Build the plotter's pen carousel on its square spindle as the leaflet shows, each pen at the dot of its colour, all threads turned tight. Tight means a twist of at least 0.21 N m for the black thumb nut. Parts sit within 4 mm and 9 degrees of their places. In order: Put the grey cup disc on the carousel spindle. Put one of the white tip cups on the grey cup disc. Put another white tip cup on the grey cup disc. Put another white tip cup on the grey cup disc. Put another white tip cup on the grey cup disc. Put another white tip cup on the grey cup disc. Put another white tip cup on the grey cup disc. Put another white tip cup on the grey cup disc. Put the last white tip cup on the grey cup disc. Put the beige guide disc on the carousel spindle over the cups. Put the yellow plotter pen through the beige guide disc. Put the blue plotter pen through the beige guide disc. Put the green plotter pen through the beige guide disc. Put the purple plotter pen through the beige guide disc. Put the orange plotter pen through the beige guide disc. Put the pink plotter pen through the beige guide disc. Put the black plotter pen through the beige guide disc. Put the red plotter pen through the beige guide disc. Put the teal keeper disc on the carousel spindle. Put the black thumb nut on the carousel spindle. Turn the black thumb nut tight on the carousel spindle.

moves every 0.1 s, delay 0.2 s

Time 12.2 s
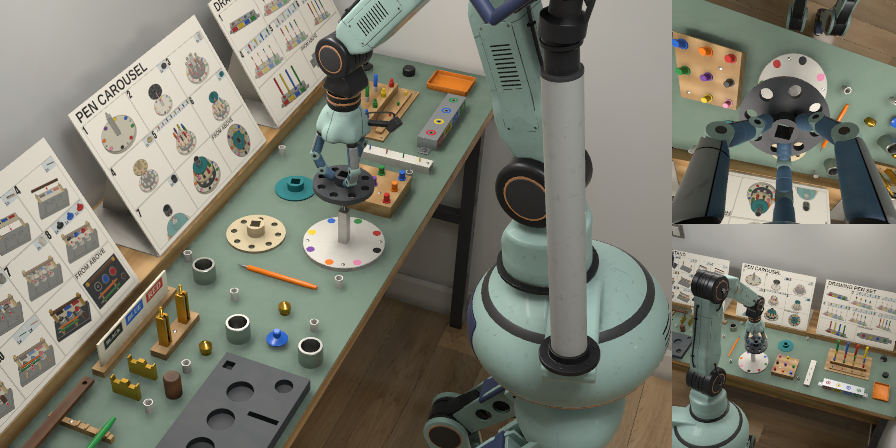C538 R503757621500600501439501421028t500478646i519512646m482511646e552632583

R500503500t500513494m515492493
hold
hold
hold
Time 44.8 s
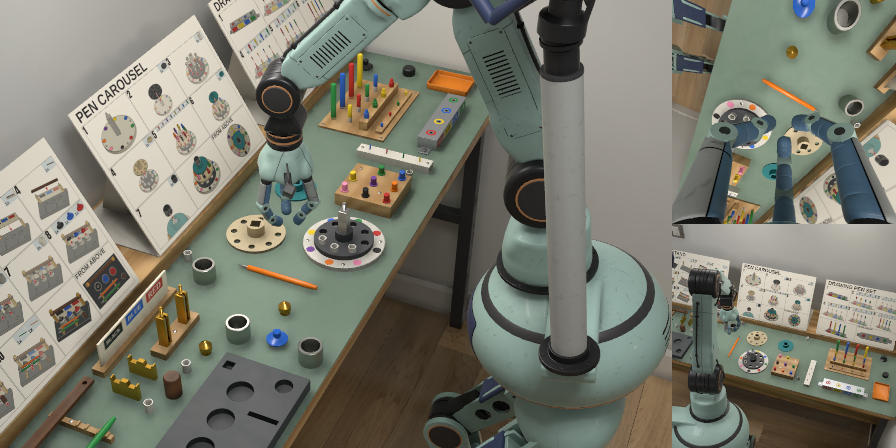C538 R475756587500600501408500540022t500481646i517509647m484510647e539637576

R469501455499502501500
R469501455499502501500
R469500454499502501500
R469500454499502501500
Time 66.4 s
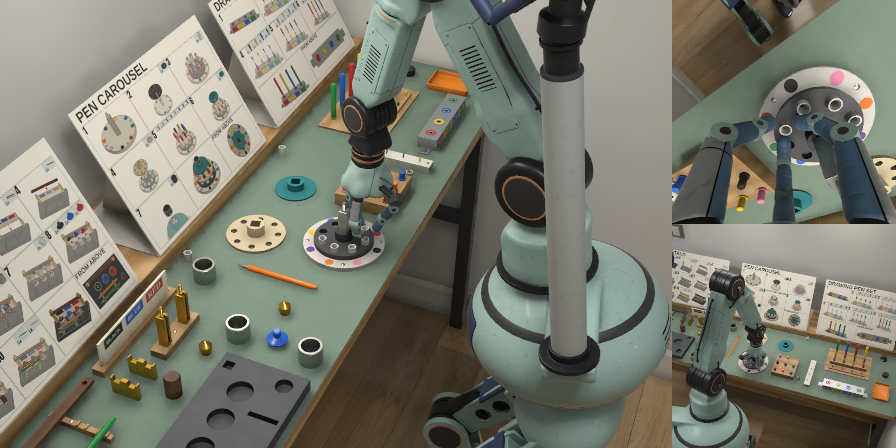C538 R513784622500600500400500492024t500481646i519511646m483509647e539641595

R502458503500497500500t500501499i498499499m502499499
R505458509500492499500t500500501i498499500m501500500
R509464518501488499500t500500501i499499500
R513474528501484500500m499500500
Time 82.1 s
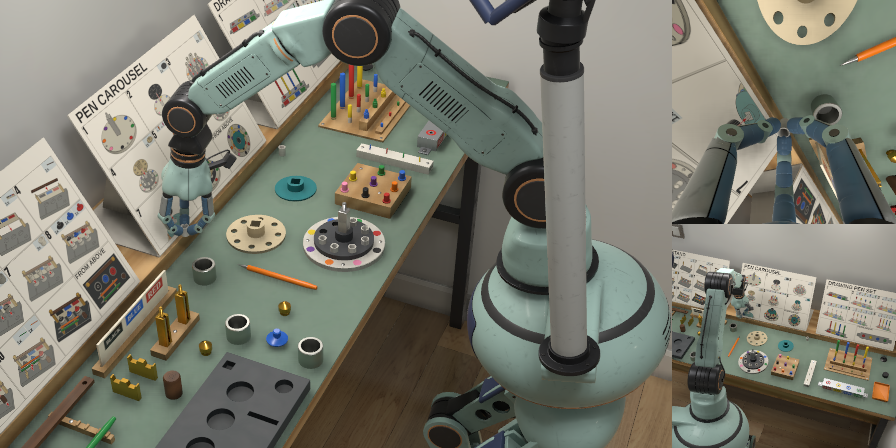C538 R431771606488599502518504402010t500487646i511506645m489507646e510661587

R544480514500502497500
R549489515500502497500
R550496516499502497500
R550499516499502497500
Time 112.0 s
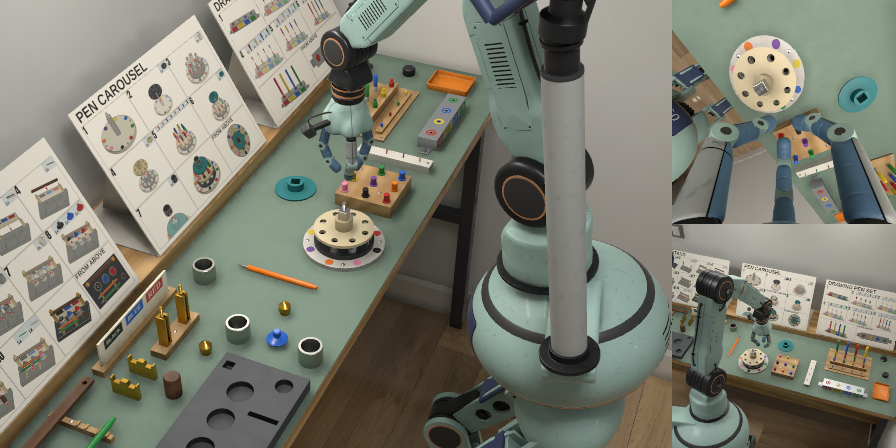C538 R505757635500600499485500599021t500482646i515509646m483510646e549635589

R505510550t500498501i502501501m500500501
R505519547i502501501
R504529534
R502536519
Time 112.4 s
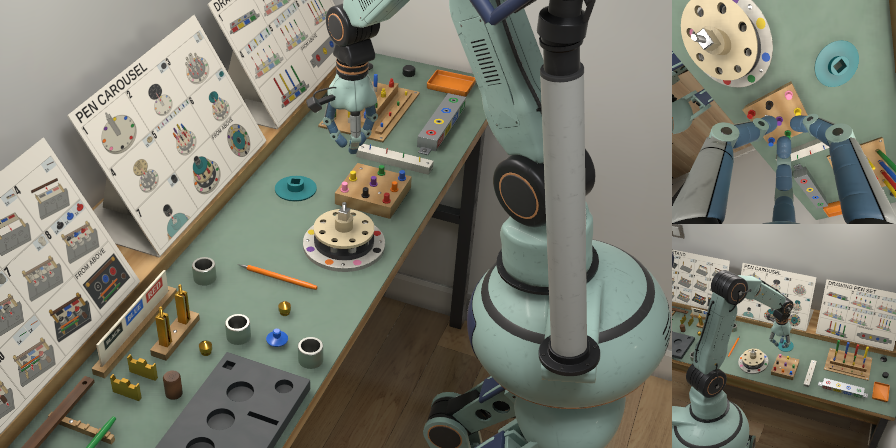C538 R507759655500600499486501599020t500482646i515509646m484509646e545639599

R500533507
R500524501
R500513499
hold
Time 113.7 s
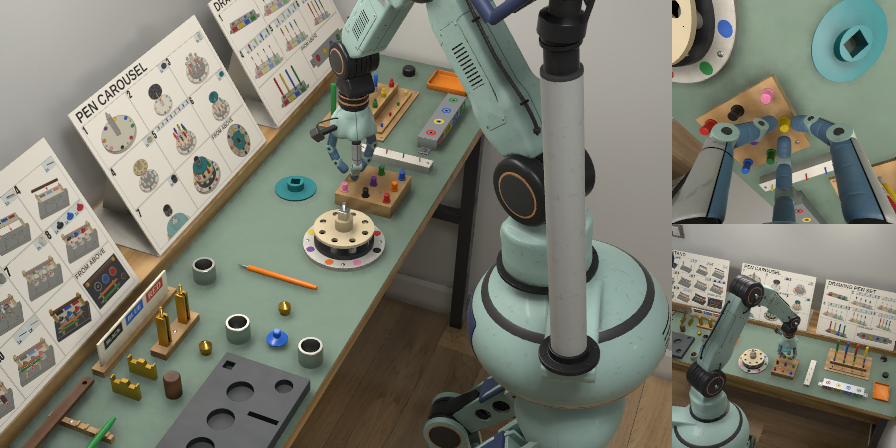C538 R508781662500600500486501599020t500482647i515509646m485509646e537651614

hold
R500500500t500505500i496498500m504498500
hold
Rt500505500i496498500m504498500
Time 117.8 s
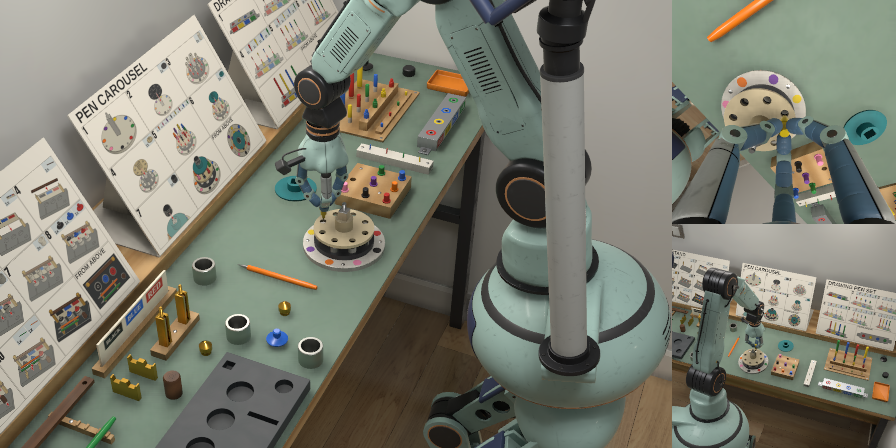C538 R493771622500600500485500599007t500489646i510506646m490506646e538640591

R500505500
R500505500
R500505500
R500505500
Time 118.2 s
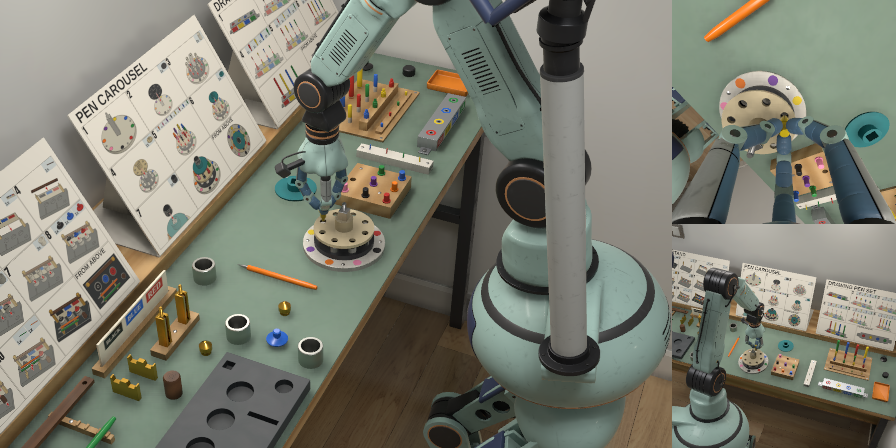C538 R493773622500600500485500599007t500489646i510506646m490506646e536641592

R500505500
R500505500
R500505500
R500505500
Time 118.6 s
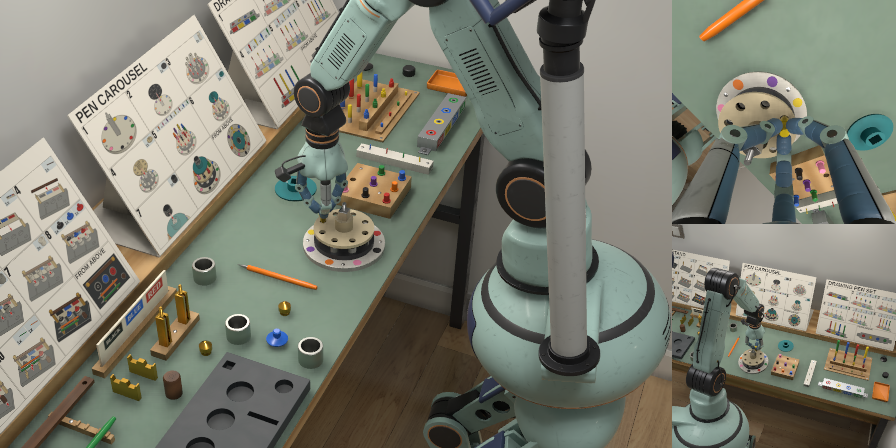C538 R493776622500600500485500599007t500489646i510506646m490506646e535642593

R500505500
R500505500i491494495m510495495
R500505500
R500504500
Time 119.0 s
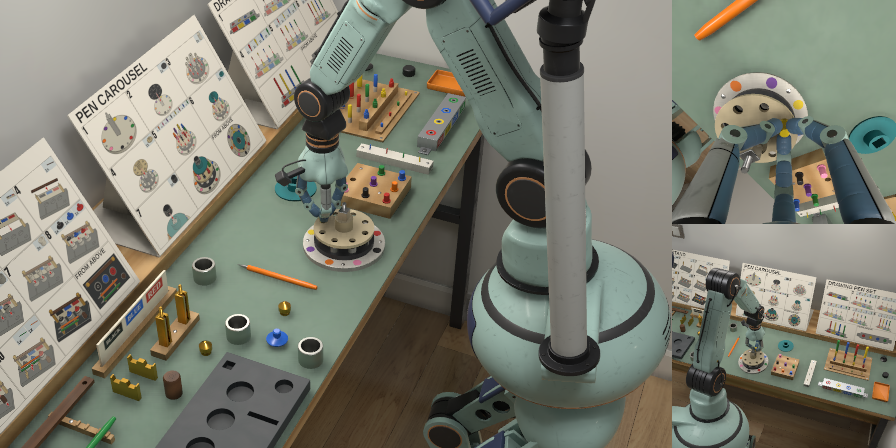C538 R493778622500600500485500599007t500489646i510506646m490506646e534643593

hold
hold
Rt500506497i493495496m507496496
Rt500502499i497498499m503499499
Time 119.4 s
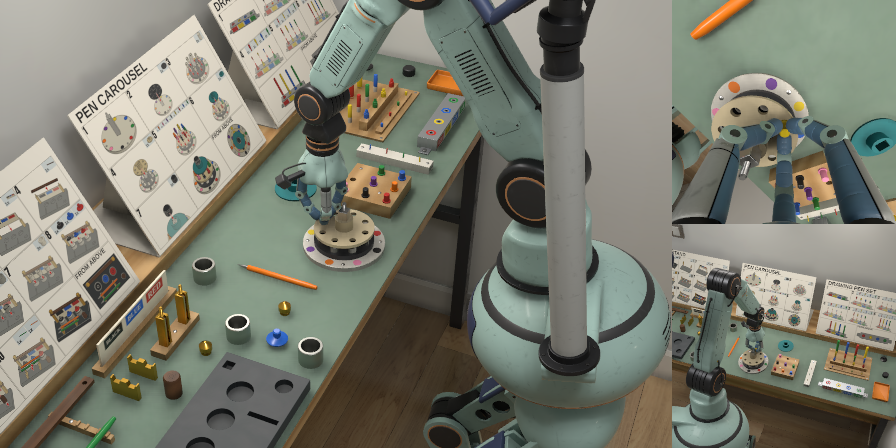C538 R493779622500600500485500599007t500489646i510506646m490506646e533644594

Rt500499500i501501500m499501500
Rt500497500i503502500m497502500
Rt500495500i504502500m496502500
hold
Rt500497500
Rt500498500
R500499500i501501500m499500500
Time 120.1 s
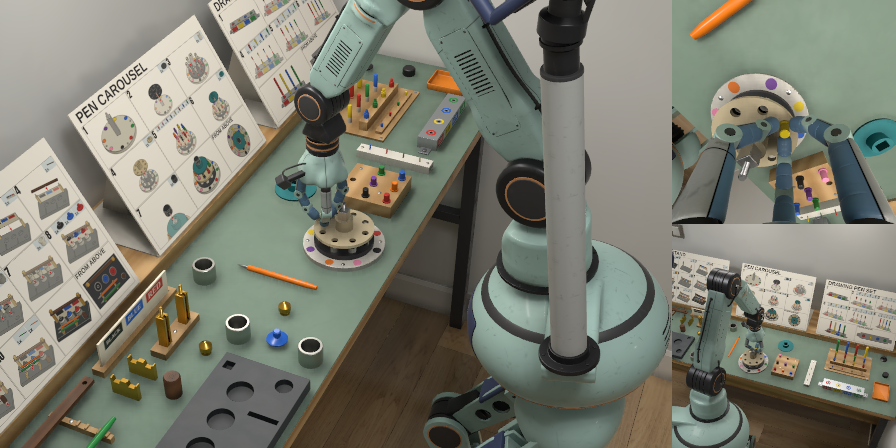C538 R493779622500600500485500599018t500483646i515508647m486509646e533644594

R500491500
R500481501
R502469501
R505462504500501500500
R514463514500504500500
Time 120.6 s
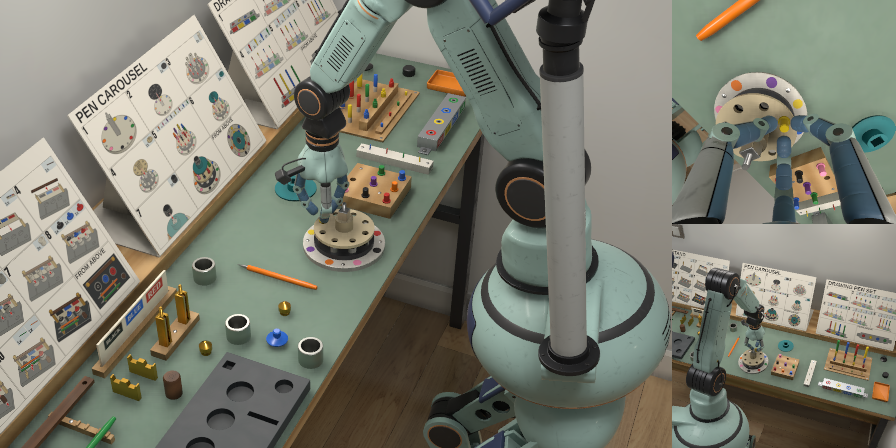C538 R493775622500600500485500599019t500482646i515509647m485509646e535642592

R524470525500507499500
R531480532500509499500
R534488536500509500500
R536495537500508500500
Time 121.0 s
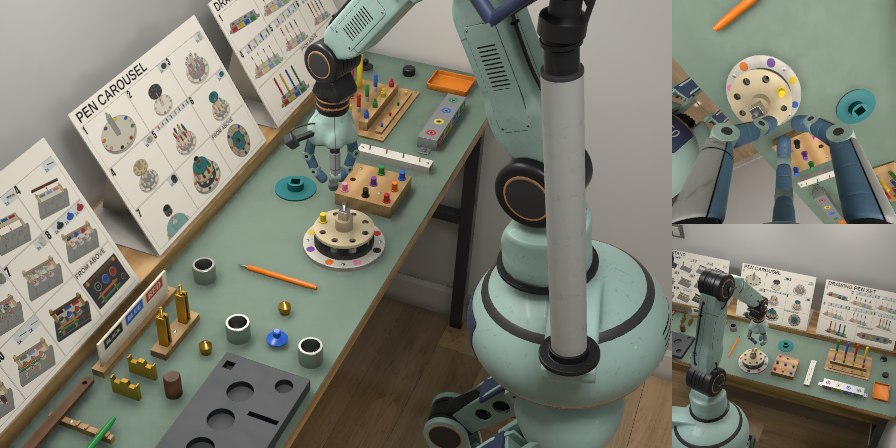C538 R501759630500600500492500600019t500482646i515509647m485509646e548635588

R537499538500508499500
R536503537500508499500
R536506537501509499500
R534513535501509499500
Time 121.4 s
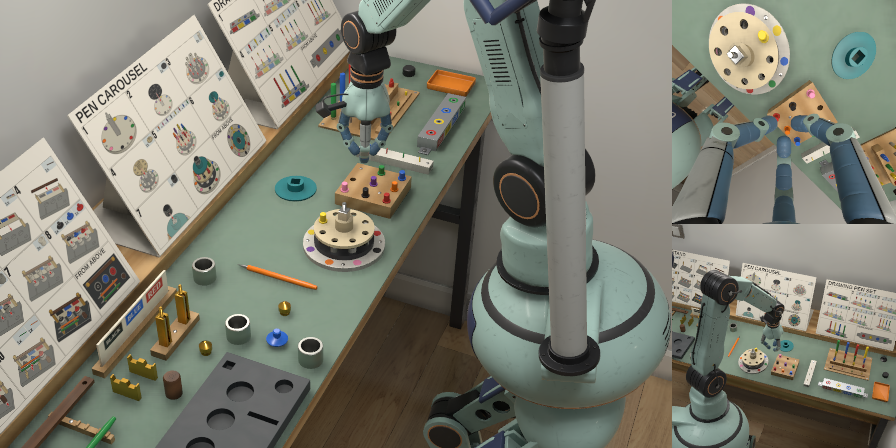C538 R514756644499600499503501600019t500482646i515509647m485509646e551634592

R531521532501508499500
R522530523501506499500
R512535513501504499500
R504531505
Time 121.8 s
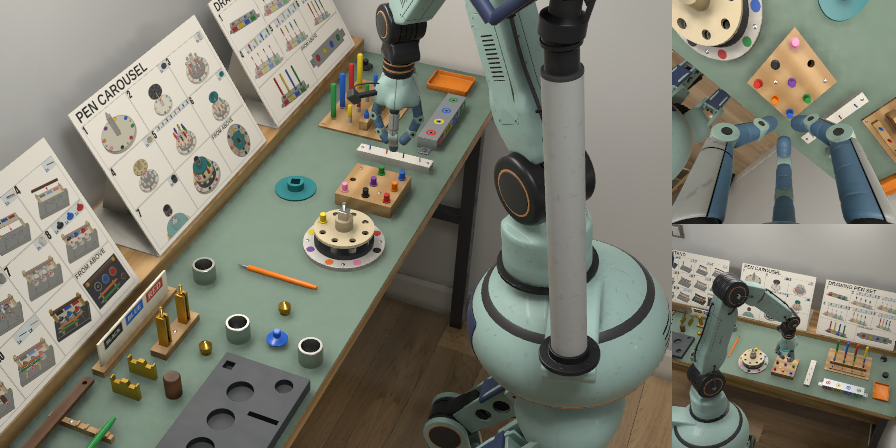C538 R529762659499600499516501599019t500482646i515509647m485509646e552637602

R501522501
R500511500500500500500
hold
hold
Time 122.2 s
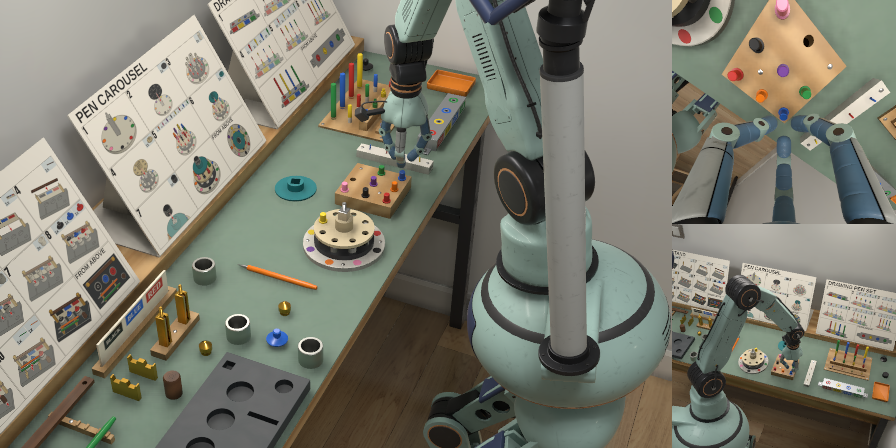C538 R532774663500600500520500598019t500482646i515509647m485509646e549643611

hold
hold
R501508500
R501516500
R500518500
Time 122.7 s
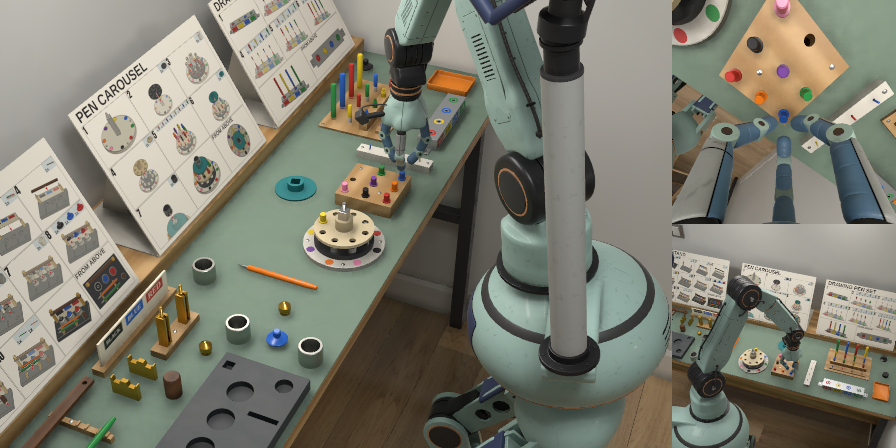C538 R532775663500600500520500598019t500482646i515509647m485509646e549643612

R500515500
R500509500
hold
hold
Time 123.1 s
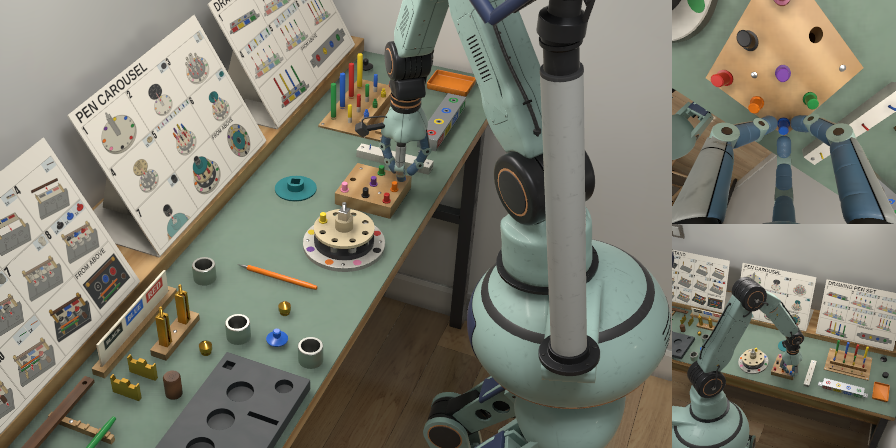C538 R533783663500600500520500598019t500482646i515509647m485509646e547647616

Rt500504500i496497500m504498500
hold
Rt500504500i496497500
Rt500504500i495497500m504498500
Rt500504500i495498500m504498500
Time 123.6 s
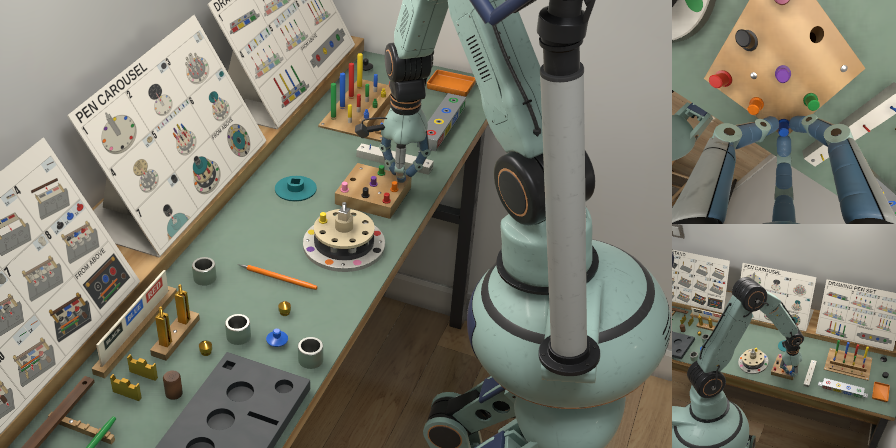C538 R533783663500600500520500598013t500486646i512507647m488507646e546647617

Rt500501500i499500499m501500500
Rt500503498i495497496m504497497
Rt500506496i491495494m508495494
Rt500508495i488493493m511494493
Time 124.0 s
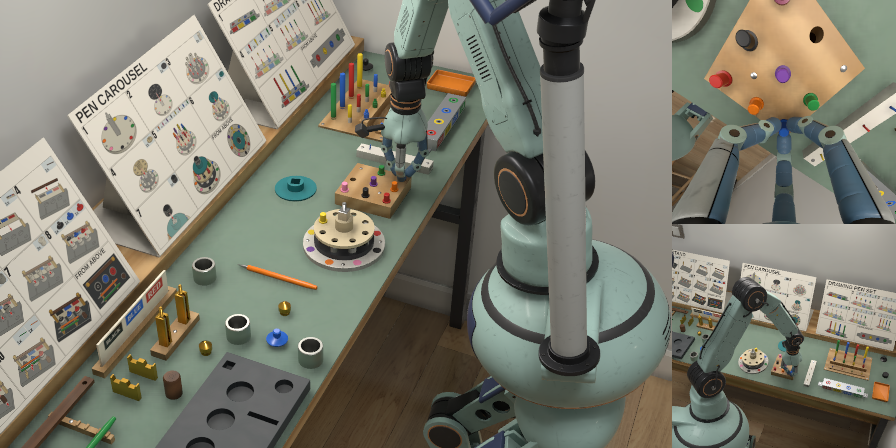C538 R533783663500600500520500598009t500487647i511506648m489507647e546647616

Rt500508496i489494494m510494494
Rt500506497i491495495m508495496
hold
hold
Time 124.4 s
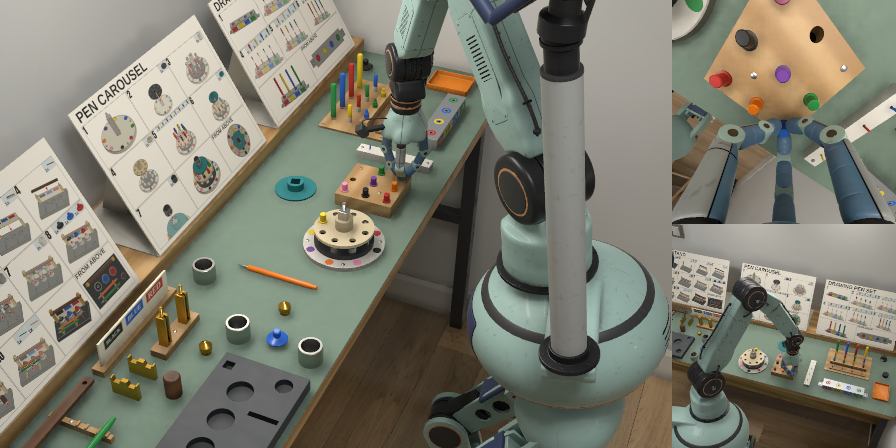C538 R533783663500600500520500598007t500488646i510505646m490506646e546647617

R500491500
R500481500
R500471499
R500463499
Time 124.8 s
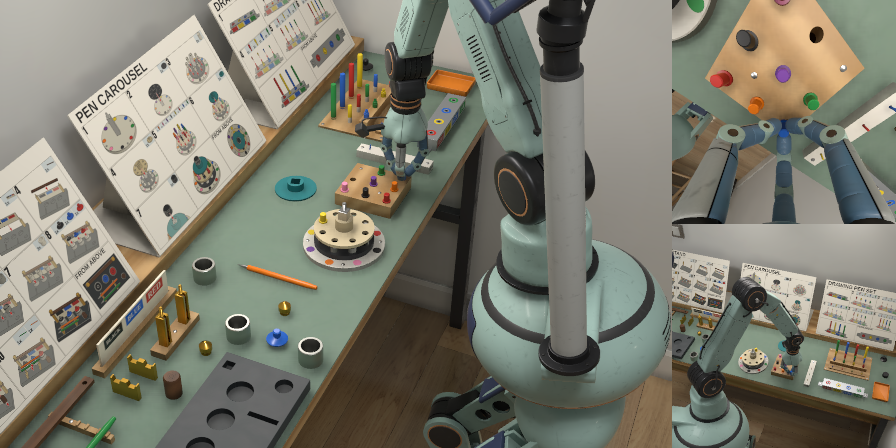C538 R533780663500600500520500598007t500488646i510505646m490506646e548645614

R500455499
R498453497500501500500t500507497i490494495m510494495
R489458489500502500500
R479467479500502500500
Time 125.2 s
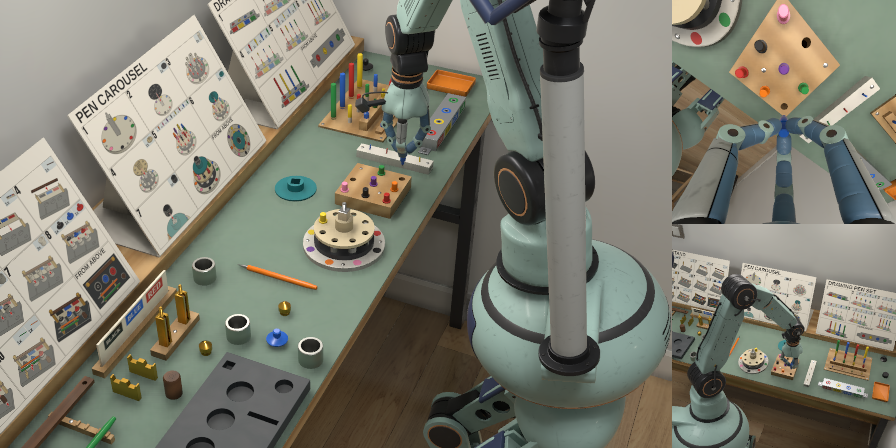C538 R532766662500600500520500598007t500488646i510505646m490506646e552639606

R471478470499502499500t500508496i489495494
R467488466499503500500
R465495465499503500500
R465500464500503500500
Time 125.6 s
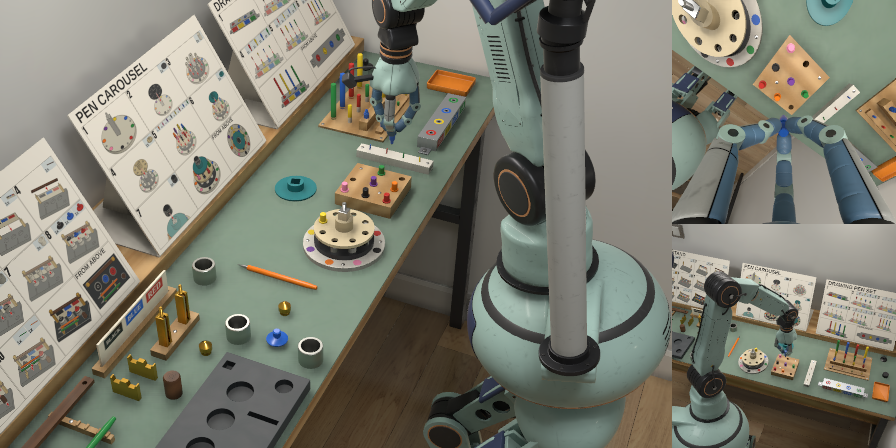C538 R524751654500600500523500597007t500488646i510505646m490506646e555633593

R466505465500503501500
R467510466499502501500
R470521470499502501500
R475531476499503501500
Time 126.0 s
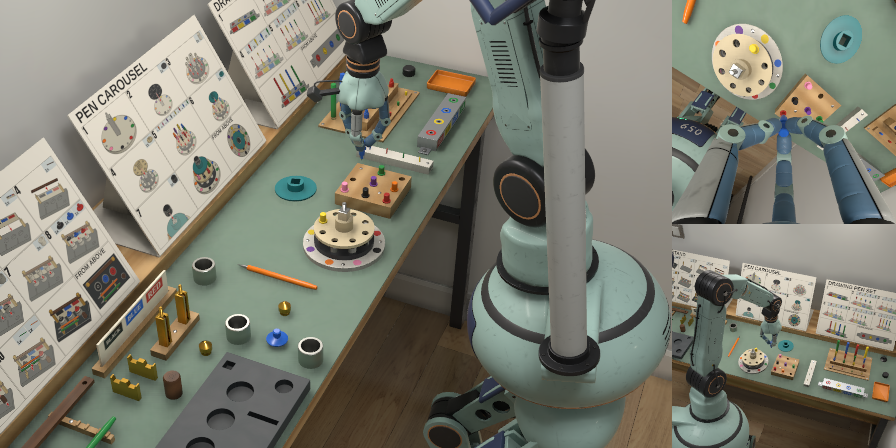C538 R509750638500600501527499596007t500488646i510505646m490506646e554632586

R486537486
R495538495
R499530499
R500521500
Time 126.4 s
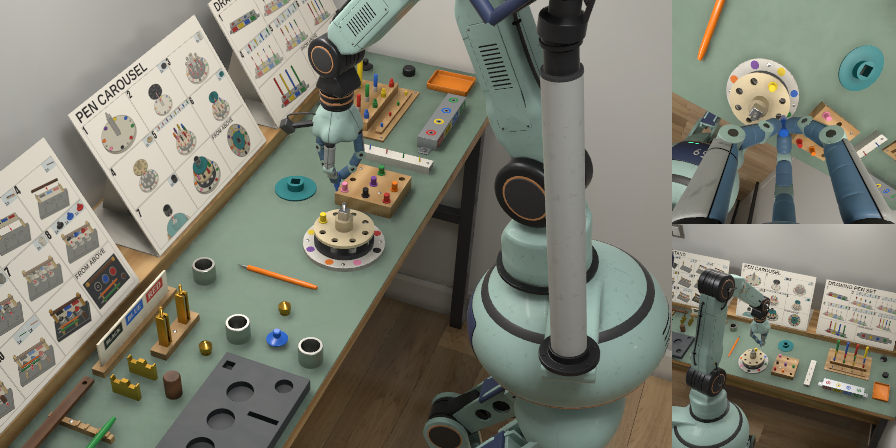C538 R499762628500600500530500595007t500488646i510505646m490506646e545636589

R500511500t500506497i491496495m507494495
Rt500505497i492497496m505495496
hold
Rt500505498
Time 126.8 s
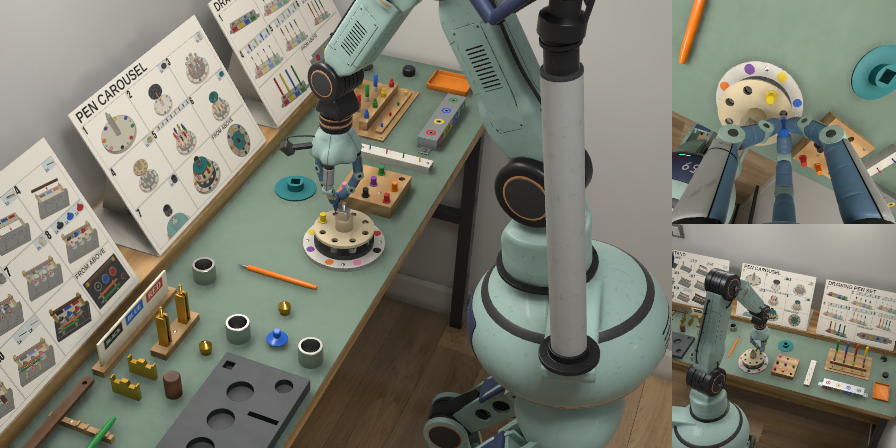C538 R499772628500600500530500595007t500488646i510505646m490506646e540640593

Ri493497496m506496497
hold
hold
hold
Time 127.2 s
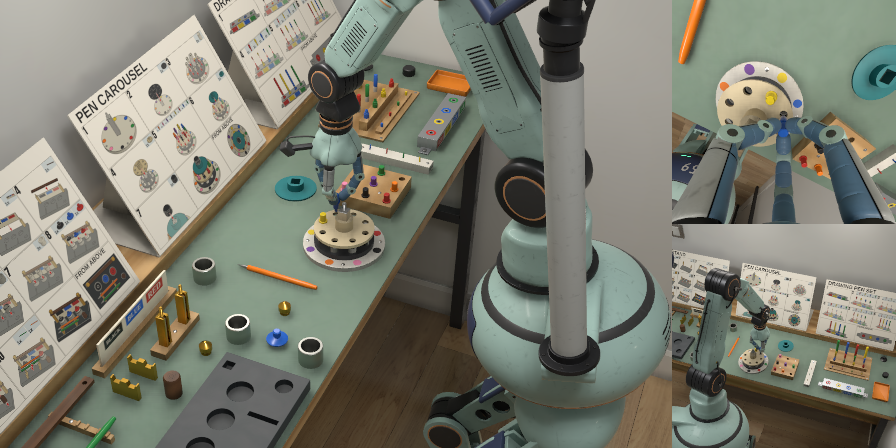C538 R499772628500600500530500595008t500488646i510505646m489505646e540640593

R501501500
hold
R500502500
R500503500
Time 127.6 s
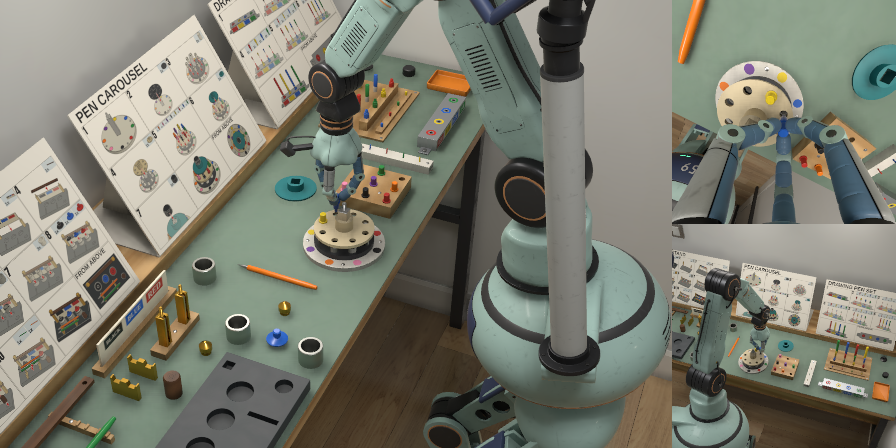C538 R499772628500600500530500595008t500488646i510505646m489506646e540640593

R500504500
R500505500
R500505500
R500505500
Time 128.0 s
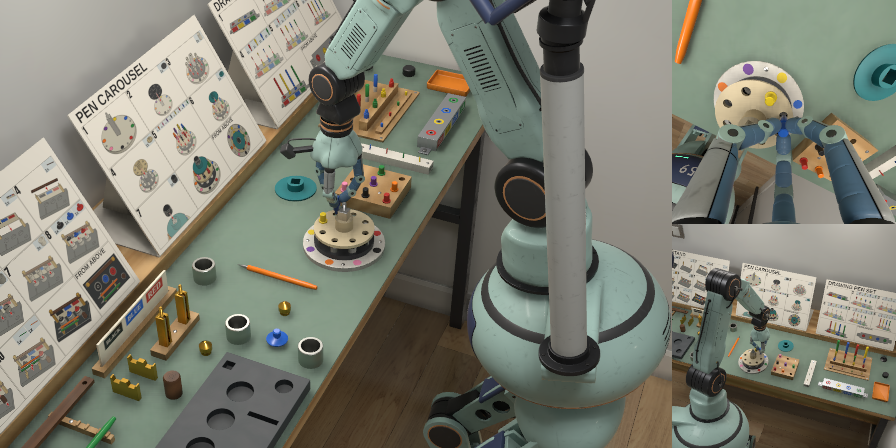C538 R499774628500600500530500595008t500488646i510505646m489506646e539640594

R500505500
R500505500
R500505500
R500505500
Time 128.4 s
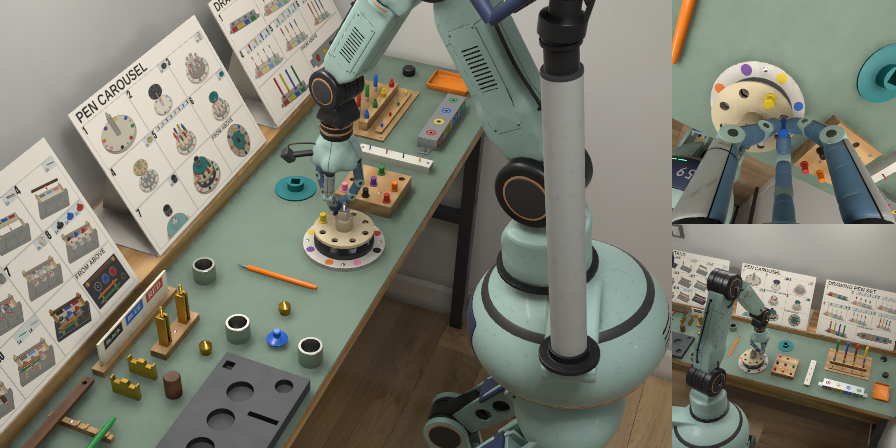C538 R499776628500600500530500595008t500488646i510505646m489506646e538641595

R500505500
R500505500
R500505500
R500504500
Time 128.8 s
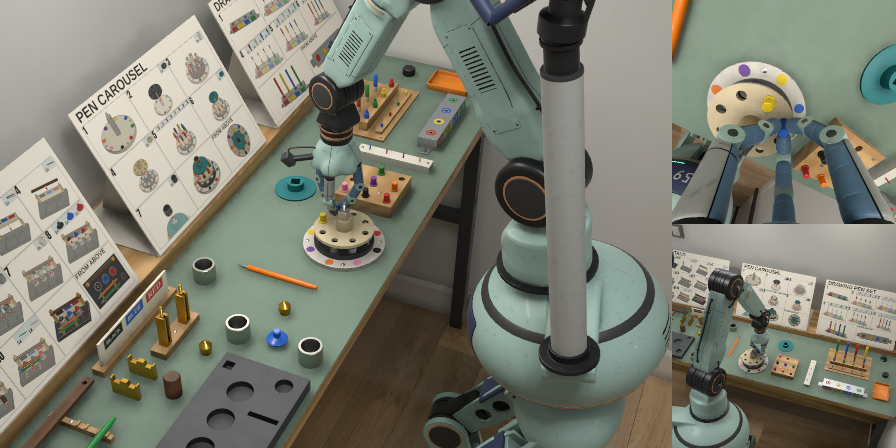C538 R499778628500600500530500595008t500488646i510505646m489506646e536642596

hold
hold
hold
Rt500503498i496498498m504498498
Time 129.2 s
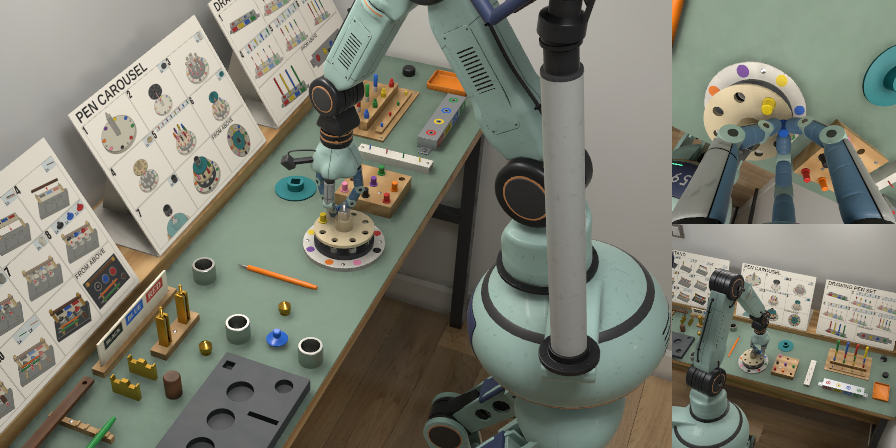C538 R499779628500600500530500595008t500488646i510505646m489506646e535643596

Rt500501500i499500500m501500500
Rt500498500i502501500m498501500
Rt500496500i503502500m496502500
Rt500496500
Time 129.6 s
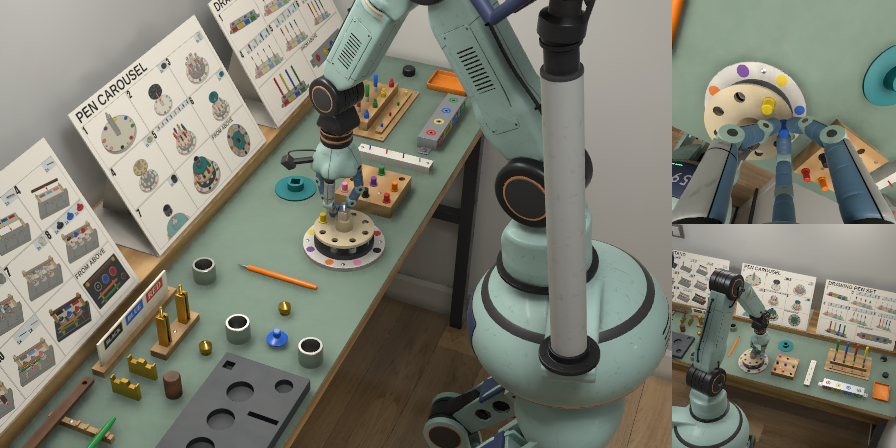C538 R499779628500600500530500595009t500487646i511506647m489506646e535643596

Ri503502500
hold
Rt500499500m499501500
R500496500i501501500
R500487500
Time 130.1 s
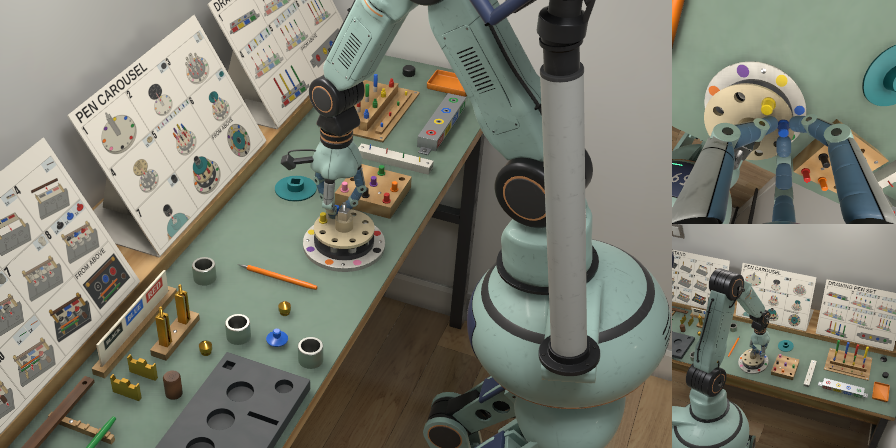C538 R499779628500600500530500595017t500483646i514508646m486508646e535643596

R501476501
R502465502500502500500
R506461509500505500500
R513465522500509499500
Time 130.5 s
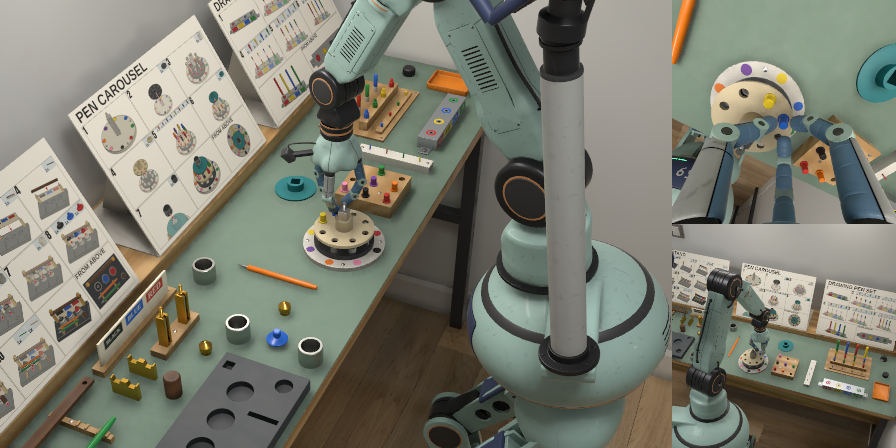C538 R499773628500600500530500595019t500482646i515508646m485509646e539640594

R520473534500512499500
R524485541500513499500
R525494544500513500500
R526500545500513500500
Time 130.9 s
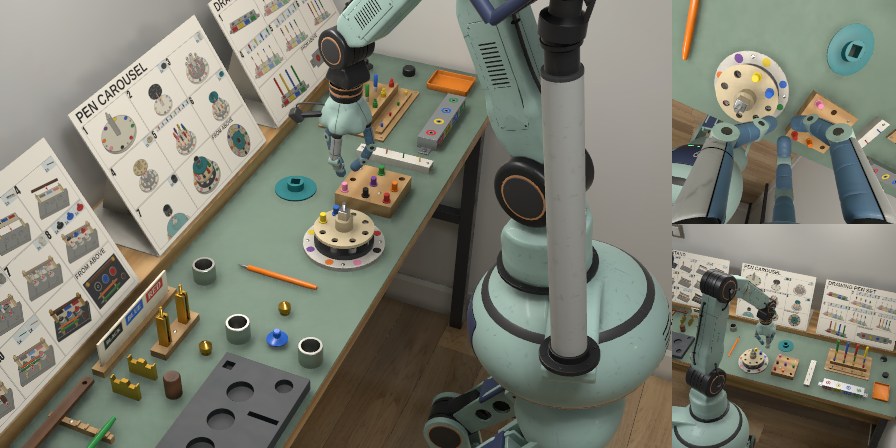C538 R505758637500600500542500591019t500482646i515509646m485509646e548635591

R527507545500513499500
R525515542500513499500
R520525535501511499500
R512534522501508500500
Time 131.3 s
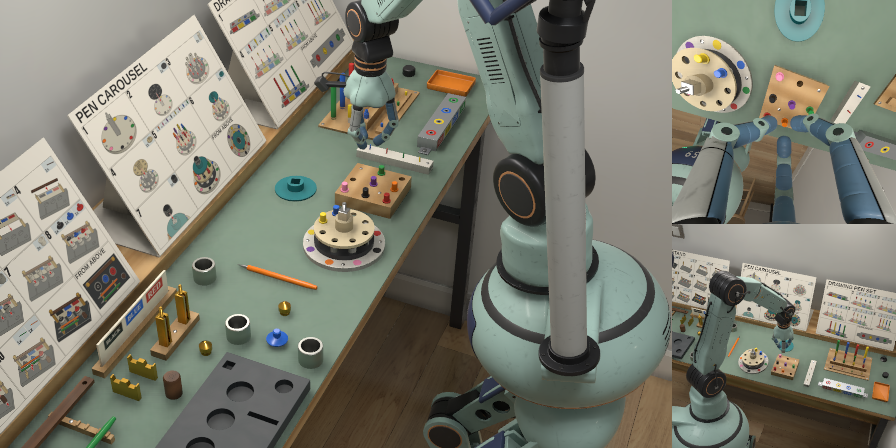C538 R516758656499600499559501581019t500482646i515509646m485509646e549638599

R506535510501505500500
R502528503
R500518500501501500500
R500508500
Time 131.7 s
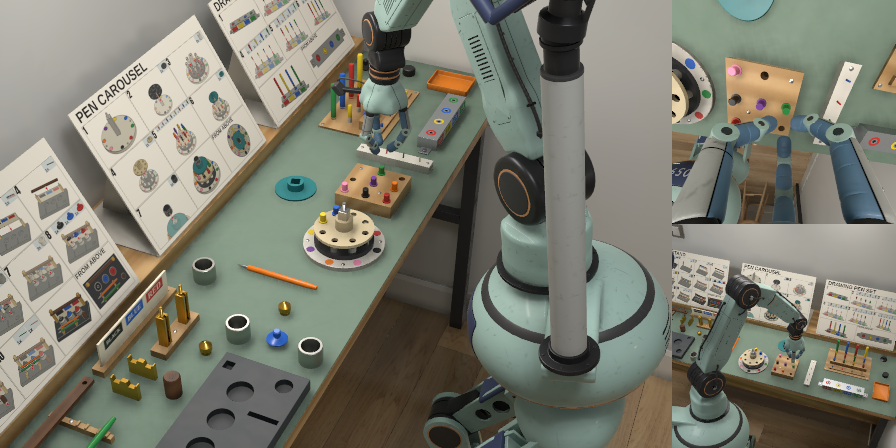C538 R522772667500600499569501572019t500482646i515509646m485509646e545646613

hold
R500500500
hold
hold
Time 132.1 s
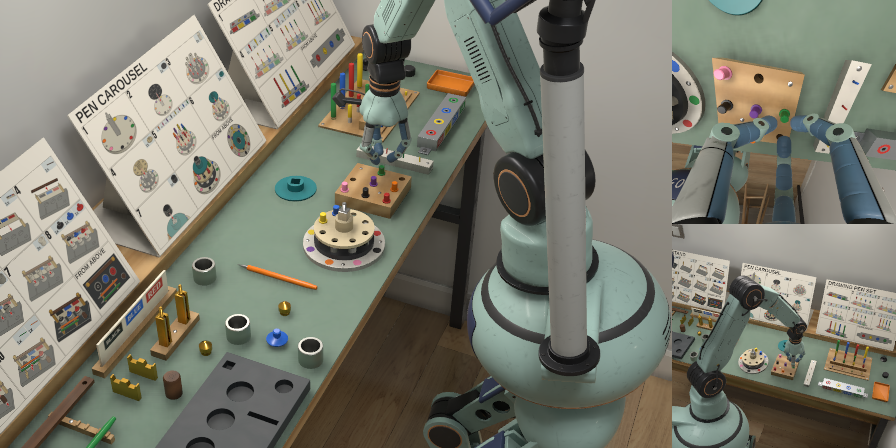C538 R522775667500600500570500572019t500482646i515509646m485509646e545647614

R500508500
R501515501
R501517501
R500515500
R500509499
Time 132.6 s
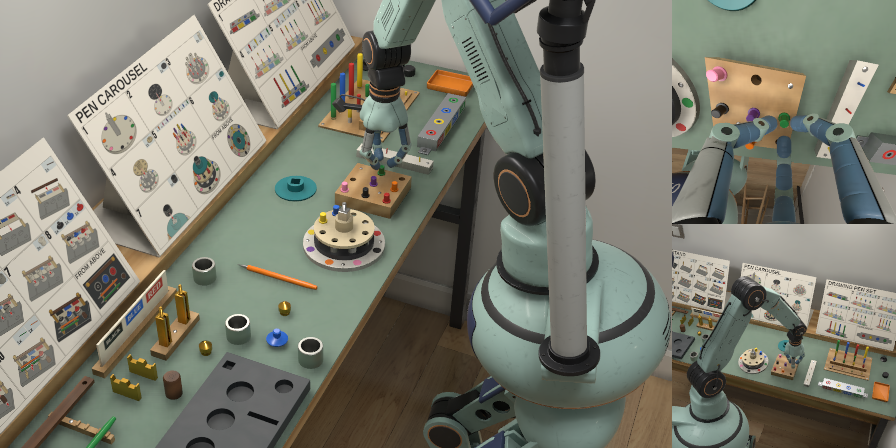C538 R522780667500600500569500572019t500482646i515509646m485509646e543649617

hold
hold
Rt500504500i496498500m503498500
hold
Rt500504500i496498500m503498500
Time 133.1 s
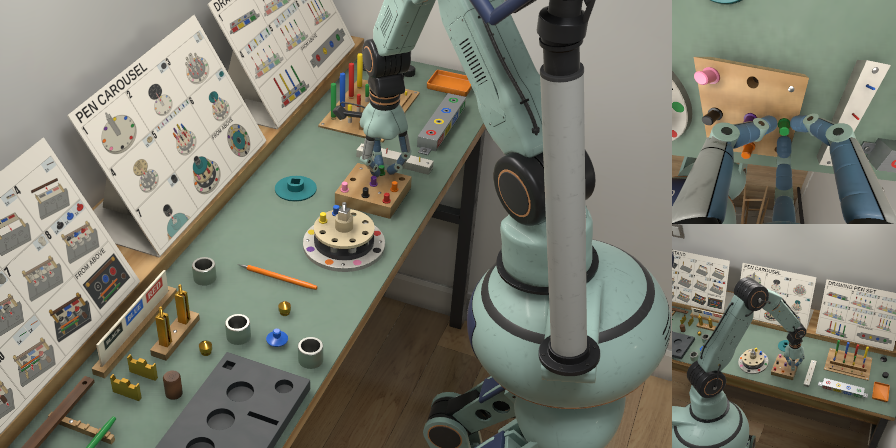C538 R523783667500600500570500572019t500482646i515509646m485509646e542650618

Rt500504500i496498500m503498500
Rt500504500i496497500m503498500
Rt500499500i500499500m504498500
Rt500501499i498499499m501500500
